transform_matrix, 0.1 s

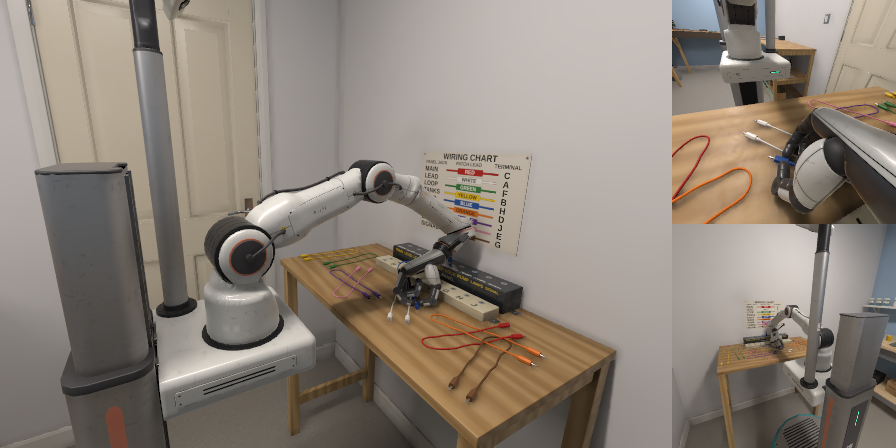R 570 1 -4, -31 -40 -86, -79 61 0, 0, tips 26 53 152, 26 82 154, 9 61 96, -14 57 87, -30 57 78. Base. Camera -81 -642 472, 48 84 -24, 87 -50 1
matrix: -0.525 -0.791 -0.313 0.570 -0.682 0.611 -0.402 0.001 0.509 0.003 -0.861 -0.004; gripper: 0.000; thumb: 0.026 0.053 0.152; index: 0.026 0.082 0.154; middle: 0.009 0.061 0.096; ring: -0.014 0.057 0.087; little: -0.030 0.057 0.078
base: 0.000 0.000 0.000

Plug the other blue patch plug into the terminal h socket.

matrix: -0.525 -0.791 -0.314 0.570 -0.681 0.612 -0.402 0.000 0.510 0.003 -0.860 -0.004; thumb: 0.026 0.057 0.151; index: 0.027 0.078 0.154; middle: 0.009 0.061 0.092; ring: -0.014 0.058 0.083; little: -0.030 0.058 0.075
